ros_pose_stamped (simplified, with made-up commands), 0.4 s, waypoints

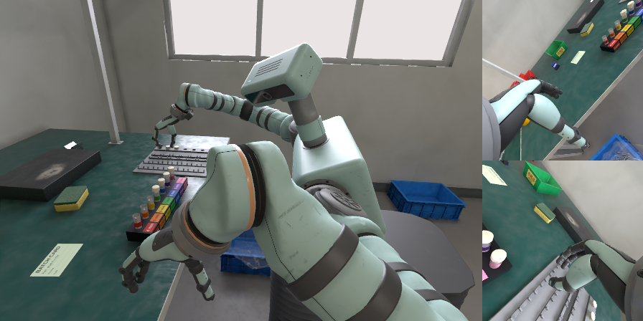R 657 -159 125, 0 3 -100, 96 30 1, 26, tips 12 20 104, 20 59 105, 6 59 105. L 355 434 194, 0 0 -100, -100 0 0, 81, tips 13 10 103, 18 -89 104, 3 -90 105. Base. Camera 224 648 494, 17 -88 -44, -98 -19 1
right_pose: {position: {x: 0.6567, y: -0.1590, z: 0.1245}, orientation: {x: -0.594, y: -0.805, z: -0.013, w: 0.011}}
right_gripper: {position: 0.0263}
right_thumb: {thumb_x: 0.0123, thumb_y: 0.0198, thumb_z: 0.1045}
right_index: {index_x: 0.0204, index_y: 0.0587, index_z: 0.1048}
right_middle: {middle_x: 0.0056, middle_y: 0.0587, middle_z: 0.1048}
left_pose: {position: {x: 0.3550, y: 0.4341, z: 0.1937}, orientation: {x: 0.707, y: -0.707, z: 0.001, w: 0.001}}
left_gripper: {position: 0.0806}
left_thumb: {thumb_x: 0.0127, thumb_y: 0.0103, thumb_z: 0.1033}
left_index: {index_x: 0.0178, index_y: -0.0890, index_z: 0.1043}
left_middle: {middle_x: 0.0034, middle_y: -0.0895, middle_z: 0.1053}
base: {forward: 0.0000, left: 0.0000, turn_left: 0.000}

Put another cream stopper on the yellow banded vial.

right_pose: {position: {x: 0.6996, y: -0.3036, z: 0.0945}, orientation: {x: -0.696, y: -0.718, z: -0.006, w: 0.004}}
right_gripper: {position: 0.0253}
right_thumb: {thumb_x: 0.0125, thumb_y: 0.0197, thumb_z: 0.1045}
right_middle: {middle_x: 0.0057, middle_y: 0.0588, middle_z: 0.1048}
left_pose: {position: {x: 0.3550, y: 0.4338, z: 0.1938}, orientation: {x: 0.707, y: -0.707, z: 0.000, w: 0.001}}
base: {forward: 0.0000, left: -0.0001, turn_left: 0.000}
